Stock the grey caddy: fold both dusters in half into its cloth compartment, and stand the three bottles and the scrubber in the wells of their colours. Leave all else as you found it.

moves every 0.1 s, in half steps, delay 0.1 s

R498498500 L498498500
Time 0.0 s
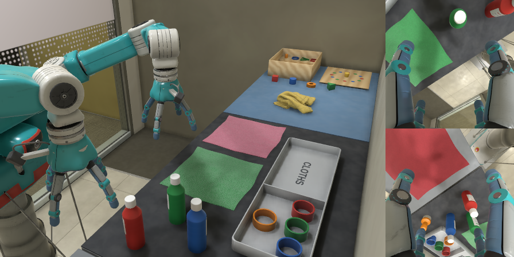C529 R445603372499600500535500594126t500427623i572500623m500572623r428500623e383543335 L482603446500600500465500406126t500573623i573500623m500427623r427500623e461562515

B499500503
B497500509
B495500519
B493500530
R498498502 L497498503 B490501539
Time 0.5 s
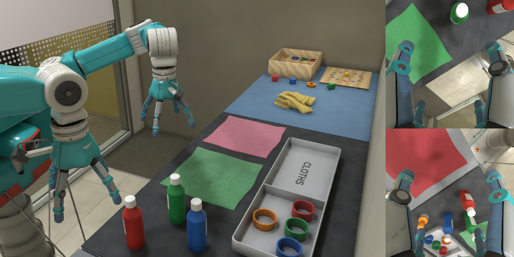C529 R445603374499600500533500595126t500427623i572500623m500572623r428500623e385543336 L481603449500600500467500406126t500573623i573500623m500427623r427500623e458562518

R500500502 L498500502 B487502546
R498500502 L498500502 B486503555
B484505566
B482506574
R498498500 L496498501 B480507587
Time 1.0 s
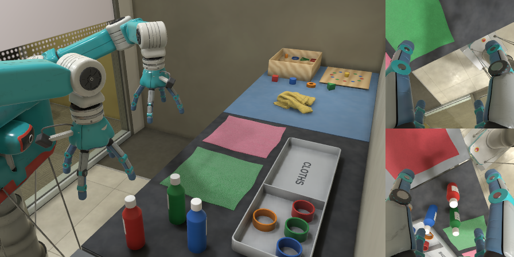C529 R449603392499600500516500599126t500427623i572500623m500572623r428500623e395543342 L471603471500600500484500401126t500573623i573500623m500427623r427500623e440562533

R498498502 L497498503 B480509596
B480511603
L500500502 B480512607
R498500500 B480514607
B481517606
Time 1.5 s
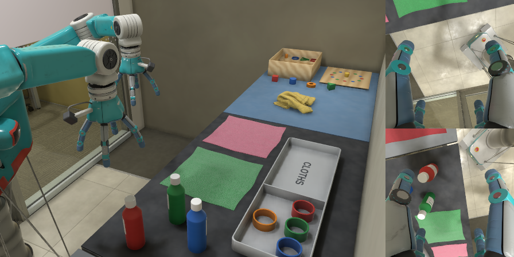C529 R449603420499600500489500599126t500427623i572500623m500572623r428500623e410543357 L448603503500600500511500401126t500573623i573500623m500427623r427500623e403562553

B482519605
B482521602
R500500500 B483523599
B484526592
B485528587
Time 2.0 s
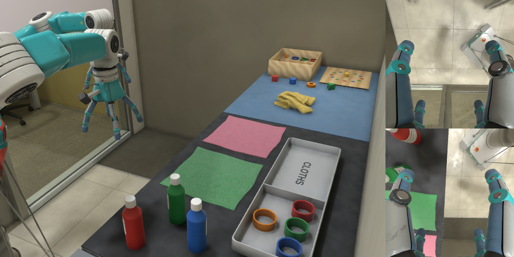C529 R444603448499600500462500593126t500427623i572500623m500572623r428500623e423543377 L421603527501600500537500407126t500573623i573500623m500427623r427500623e363562564

B486530581
B488532573
B490534564
B492535552
R502500498 L502500500 B494537539
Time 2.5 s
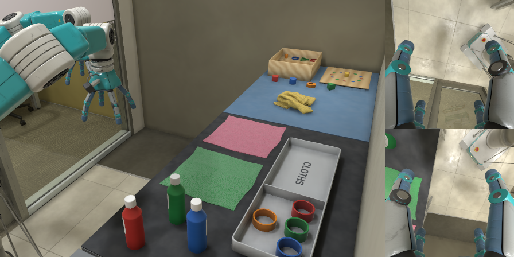C529 R437603466499600499446500584126t500427623i572500623m500572623r428500623e430543393 L400603539501600500554500416126t500573623i573500623m500427623r427500623e334562564

hold
L502500498 B501540508
R500500498 B507541495
B515541482
B522541478
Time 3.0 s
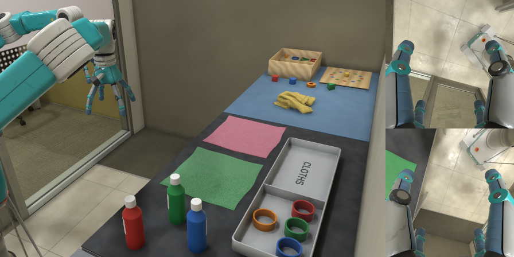C529 R437603477500600499438500578126t500427623i572500623m500572623r428500623e437543405 L394603547501600500562500421126t500573623i573500623m500427623r427500623e323562565

L502498498 B528541477
B534540477
B541539477
B548538476
B553537476
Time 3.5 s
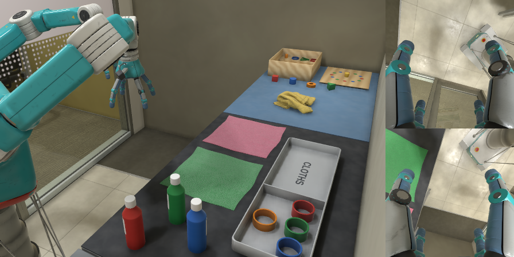C529 R453603490500600500438500578126t500427623i572500623m500572623r428500623e452543416 L410603560501600500562500421126t500573623i573500623m500427623r427500623e338562576

B557536476
R500498498 B561534475
B564533475
B567532475
B569530474
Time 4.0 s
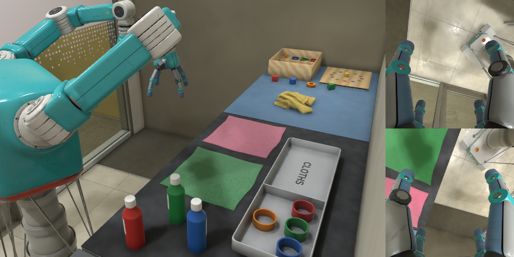C529 R480603511500600500438500578126t500427623i572500623m500572623r428500623e478543437 L437603581500600500562500421126t500573623i573500623m500427623r427500623e364562597

B569529474
B569528474
B568526473
B566525473
B563524473
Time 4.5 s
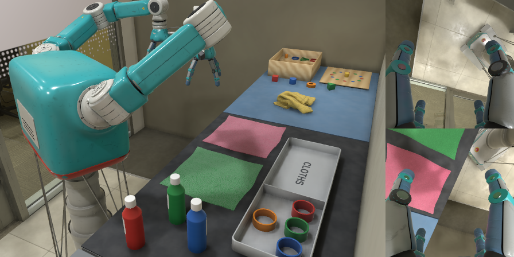C529 R511603535499600499438500578126t500427623i572500623m500572623r428500623e508543461 L467603605500600500562500421126t500573623i573500623m500427623r427500623e395562621

R497498497 B560522473
B556521472
B551520472
B545519472
B539518473
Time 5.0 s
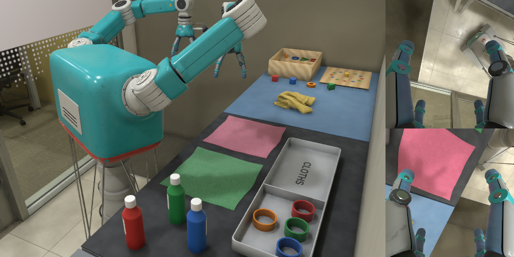C529 R536604554499600499438500579126t500427623i572500623m500572623r428500623e533543480 L492603624500600500561500421126t500573623i573500623m500427623r427500623e420562641

B532518473
B525517473
L497498497 B517517473
B510517473
B503517472
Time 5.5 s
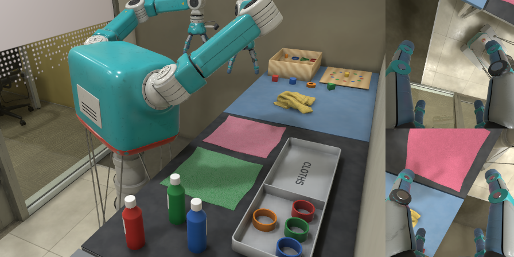C529 R547604563499600499439500579126t500427623i572500623m500572623r428500623e547543490 L504603633500600500561500421126t500573623i573500623m500427623r427500623e434562651

B499516474
B499514481
B500514476
B501513464
B502512456
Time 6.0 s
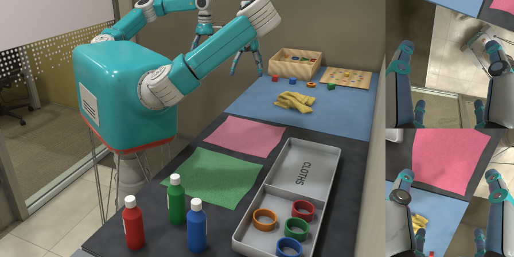C529 R550603554499600499446500584126t500427623i572500623m500572623r428500623e544543484 L514603628500600500554500416126t500573623i573500623m500427623r427500623e445562653

R499500496 B503510447
L500500500 B504508439
R502500498 B505507432
L502500498 B506504426
B507502422
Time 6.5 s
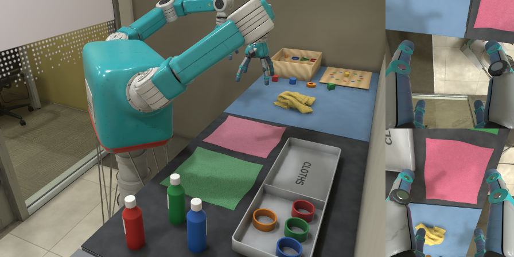C529 R555603533499600500464500593126t500427623i572500623m500572623r428500623e536543467 L534603613500600500536500407126t500573623i573500623m500427623r427500623e470562652

B508499420
R500500498 L500498498 B509496419
L500498498 B510493419
B511490423
B511487427
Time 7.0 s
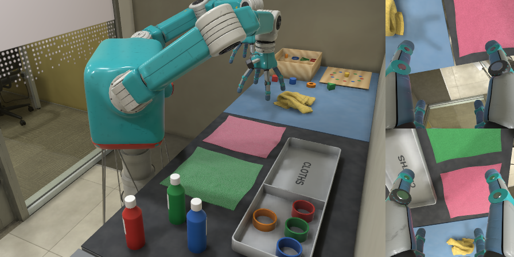C529 R554603500499600500494500600126t500427623i572500623m500572623r428500623e515543443 L559603583500600500505500400126t500573623i573500623m500427623r427500623e508562640

B511484435
B510480447
B508478453
B506475459
B505472464
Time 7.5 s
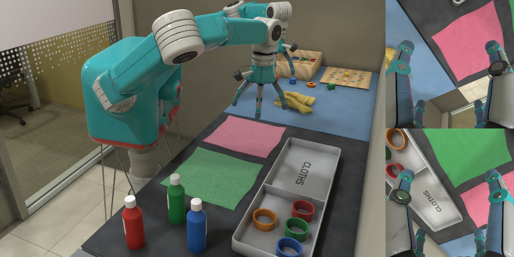C529 R546603470499600500524500597126t500427623i572500623m500572623r428500623e491543427 L575603548500600500475500403126t500573623i573500623m500427623r427500623e545562616

R500498500 B504470471
B503468479
L498500502 B502466487
B500465495
B498464502
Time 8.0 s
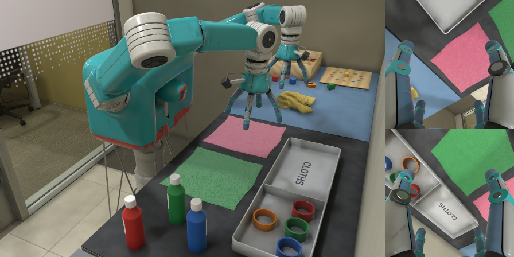C529 R540603455499600500539500592126t500427623i572500623m500572623r428500623e477543421 L581603527500600500460500408126t500573623i573500623m500427623r427500623e563562598

L495496505 B497463503
R498498502
hold
hold
hold
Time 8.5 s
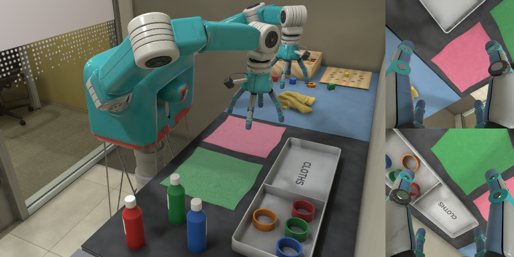C529 R541603457499600500538500592126t500427623i572500623m500572623r428500623e478543421 L581603529500600500461500408126t500573623i573500623m500427623r427500623e563562599

hold
hold
hold
hold
hold
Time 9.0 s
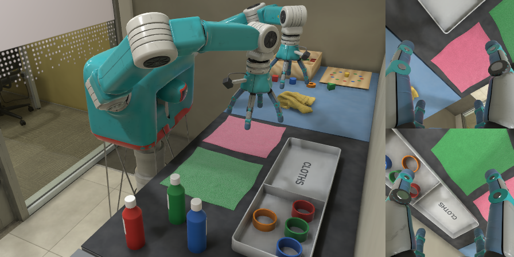C529 R540603456499600500539500592126t500427623i572500623m500572623r428500623e477543421 L581603528500600500461500408126t500573623i573500623m500427623r427500623e563562598

R494502501500498500500t500502500i499500500m500499500r501500500 L493502497500494500500t500498500i498500500m500502500r502500500 B500500500
R490508500500496500500t500510500i490500500m500490500r510500500 L486508493500486500500t500490500i490500500m500510500r510500500
R484514500500492500500t500512500i488500500m500488500r512500500 L477514489500476500500t500488500i488500500m500512500r512500500
R469516499500490500500t500510499i489500499m500489499r511500499 L463516482500466500500t500489500i489500500m500511500r511500500
R465518500500490500500t500507499i490500499m500490499r510500499 L456516479500460500500t500493500i489500500m500511500r511500500
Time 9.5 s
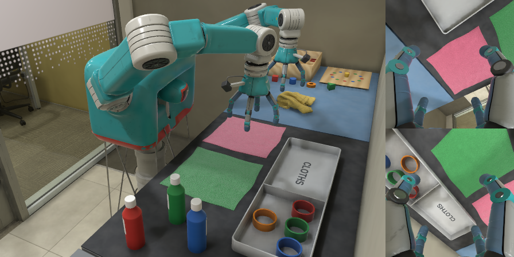C529 R538606456499600500535500594111t500438623i562500624m500562624r438500624e477543420 L577606526500600500474500403111t500562623i562500624m500438624r438500624e564562598

R473524500500488500500t500506500i489500500m500489500r511500500 L463522480500458500500t500494500i489500500m500511500r511500500
R476524501500486500500t500505500i488500500m500488500r512500500 L465524481500456500500t500495500i489500500m500511500r511500500
R472522502500488500500t500506500i488500500m500488500r512500500 L459522482500456500500t500495500i489500500m500511500r511500500
R468520503500488500500t500507500i488500500m500488500r512500500 L457520481500458500500t500494500i489500500m500511500r511500500
R467522501500488500500t500508500i488500500m500488500r512500500 L459522481500458500500t500492500i488500500m500512500r512500500
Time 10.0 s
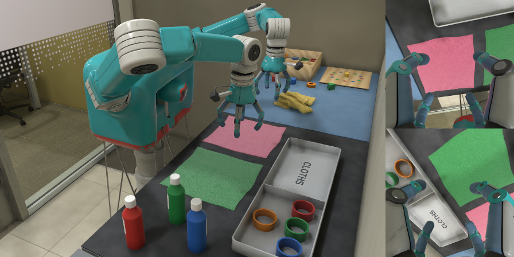C529 R530612456499600500524500597085t500448623i546500623m500546623r454500623e472545416 L566612521500600500514500401086t500553624i546500624m500454624r454500624e563562594

R471524498500488500500t500509500i489500500m500489500r511500500 L461524480500456500500t500491500i488500500m500512500r512500500
R471522498500488500500t500509500i495500500m500495500r505500500 L461522480500456500500t500491500i495500500m500505500r505500500
R469522501500486500500t500511500i495500500m500495500r505500500 L459520481500458500500t500491500i495500500m500505500r505500500
R469522501500486498500t500502500i495500499m500495499r505500499 L458522479500458500500i498500499m500502499r502500499
R469522501500488500500t500511497i480500494m500480494r520500494 L460522478500456500500t500492498i485500496m500515496r515500496e492490473
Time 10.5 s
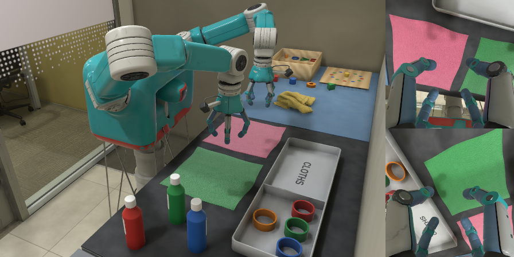C529 R522619456500600500512500599059t500462623i534500623m500534623r466500623e468547412 L555618515500600500552500415061t500539624i535500624m500465624r465500624e563561588

R471522500500488500500t500505500i499500500m500499500r501500500 L461522480500456500500t500496500i498500500m500502500r502500500
R471522500500488500500i504500501m500504501r496500501 L459522481500458500500t500493498i492500498m500508498r508500498
R469522501500488500500 L459522481500458500500t500498500i505500501m500495501r495500501
R469522501500488500500 L461522480500456500500
R471522500500488500500 L461522480500456500500t500501501
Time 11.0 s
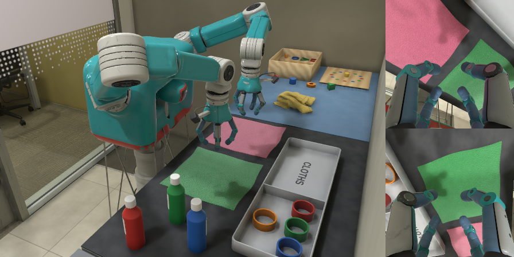C529 R514625456500600500500500600051t500467623i531500623m500531623r469500623e465549409 L545625509500600500582500443047t500532622i529500622m500471622r471500622e561560580

R471522500500488500500 L459522481500458500500i503500501m500497501r497500501
R471522500500488500500 L459522481500458500500
R469522501500488500500e490502494 L461522480500456498500
R469522501500488500500 L461522480500456500500
R469522501500488500500 L459522481500458500500
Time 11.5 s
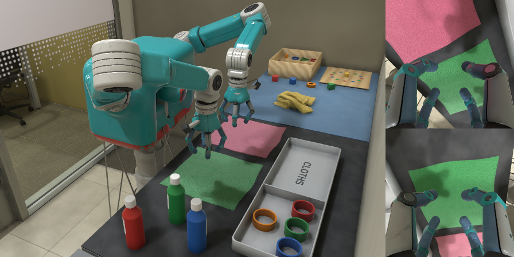C529 R506631456500600500488500599052t500467623i532500623m500532623r468500623e462551406 L534632503500600500598500481052t500533623i533500623m500467623r467500623e557559570

R469522501500488500500 L460522478500458500500
R471522500500488500500 L462520478500458500500
R473520500500488500500 L465518483500462500500
R480514500500492500500 L473514488500472500500
R486508501500496500500 L482508492500482500500
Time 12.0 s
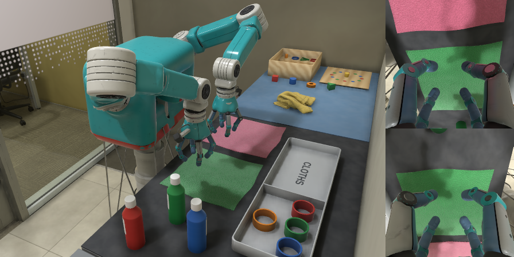C529 R499638456500600500477500597052t500467623i532500623m500532623r468500623e459554404 L524638498500600500598500518052t500533623i533500623m500467623r467500623e553559560

L491504496500490500500
R498500500
hold
hold
hold
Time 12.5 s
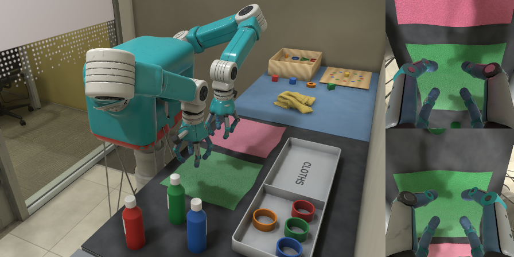C529 R498638456500600500476499597052t500467623i532500623m500532623r468500623e459554403 L522638497500600500597500525052t500533623i533500623m500467623r467500623e551559558

R498498500500498498500
L497498503
R498500502500500500500
L498498500
hold
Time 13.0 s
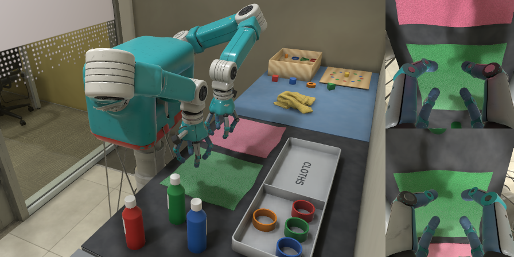C529 R498638456500600500476500597052t500467623i532500623m500532623r468500623e459554403 L522638497500600500597500525052t500533623i533500623m500467623r467500623e551559558

R500498500
R500500500 L498500500
R498512500500506500500 L498512500
R498528500500512500500 L498528498
R500548500500522500500 L499548496
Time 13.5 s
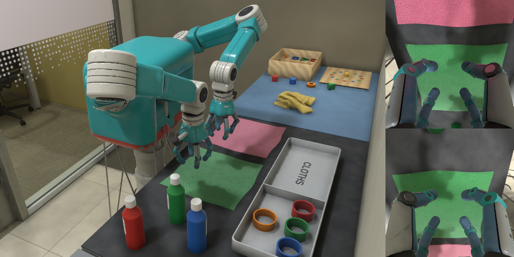C529 R498640456500600500479500598052t500467623i532500623m500532623r468500623e459555403 L522640497500600500597500525052t500533623i533500623m500467623r467500623e551559558

R502564498500530500500 L499564496
R502572500500532500500e542532505 L497572497
R500570500498530498500 L497570497
R498560500498524498500 L498560498498500498500
R498548500500516500500 L498548498
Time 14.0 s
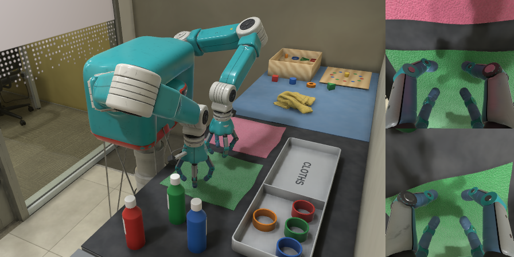C529 R498658456500600499505501600052t500467623i532500623m500532623r468500623e469563403 L522658496500600500597500525052t500533623i533500623m500467623r467500623e552569553

R500530500 L498530498
R500516500 L498518500
R498506500
hold
L498500502
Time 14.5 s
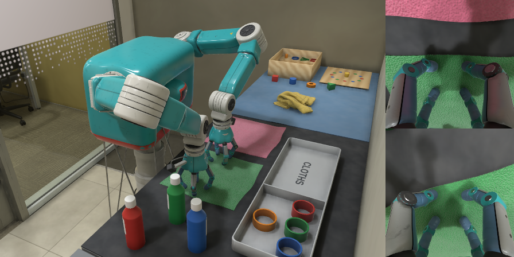C529 R498665456500600500510500599052t500467623i532500623m500532623r468500623e473569403 L522664496500600500597500525052t500533623i533500623m500467623r467500623e552574551

hold
hold
hold
R498498500
hold
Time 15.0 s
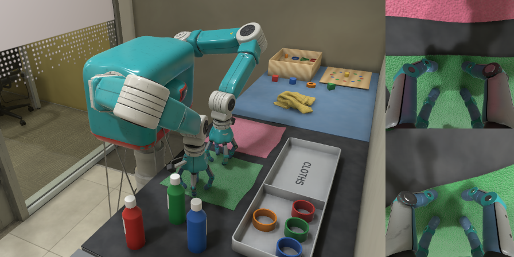C529 R498665456500600500510500600052t500467623i532500623m500532623r468500623e473569403 L522664496500600499597500525052t500533623i532500623m500467623r467500623e552574551

Lr501500500
hold
hold
R498500500 L498502500
R498502500 L498504500
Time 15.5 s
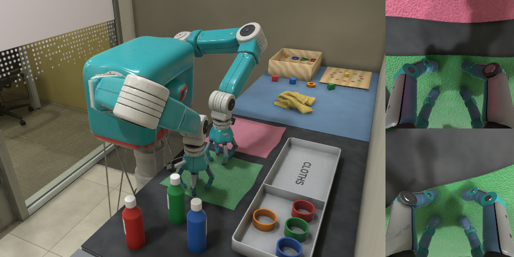C529 R498664456500600500510500600052t500467623i532500623m500532623r468500623e473569403 L522664496500600500597500525052t500533623i532500623m500467623r467500623e552574551

R498506500
R498506500 L498506500
R498508500 Li501500500r501500499
hold
R498506500i501500501m500501501r499500501
